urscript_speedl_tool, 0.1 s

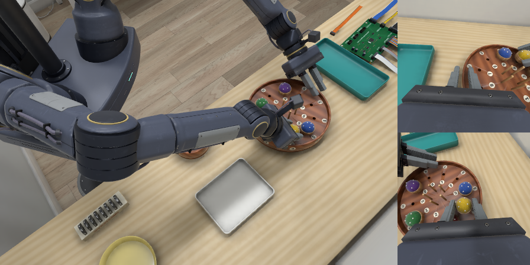R 193 700 393, 61 74 28, 42 0 -91, 39. L 293 713 535, 48 54 -69, -82 0 -57, 20. Camera 760, -8 87 49, 100 10 0

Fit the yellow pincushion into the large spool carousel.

speedl(in_tool([0.086, -0.002, -0.094, 0.03, 0.02, 0.02]), a=5) # right
rq_move(169) # right
speedl(in_tool([0.000, 0.000, 0.000, 0.00, 0.00, 0.00]), a=5) # left
rq_move(208) # left
